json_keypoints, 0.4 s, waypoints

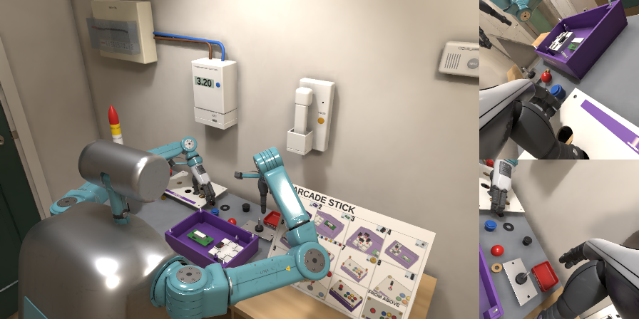R 561 -165 202, -1 0 -100, 91 43 -1, 96, tips 15 -12 123, 21 106 124, 4 106 125. L 619 175 48, -1 -3 -100, 22 97 -3, 65, tips 16 -7 124, 20 -89 125, 4 -86 125. Base. Camera -244 -657 842, 71 53 -46, 59 -81 -1
{"right": {"points": [561.4, -164.3, 322.4, 508.2, -189.5, 202.9, 613.2, -140.2, 202.0], "thumb": [15.0, -12.0, 123.1], "index": [21.2, 105.7, 124.2], "middle": [4.0, 106.3, 125.3]}, "left": {"points": [620.3, 178.0, 167.7, 628.7, 216.3, 46.6, 609.8, 133.5, 48.9], "thumb": [16.3, -7.2, 124.3], "index": [20.5, -88.7, 125.3], "middle": [3.8, -85.7, 125.5]}, "base": [0.0, 0.0, 0.000]}

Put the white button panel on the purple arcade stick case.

{"right": {"points": [561.5, -164.3, 322.4, 508.3, -189.5, 202.8, 613.3, -140.2, 202.0], "index": [21.2, 105.6, 124.3]}, "left": {"points": [614.3, 178.1, 185.4, 621.1, 209.0, 64.5, 605.3, 140.9, 66.4], "thumb": [16.7, -36.1, 120.0], "index": [20.1, -67.9, 124.2], "middle": [4.0, -75.9, 124.3]}, "base": [0.0, 0.2, 0.000]}
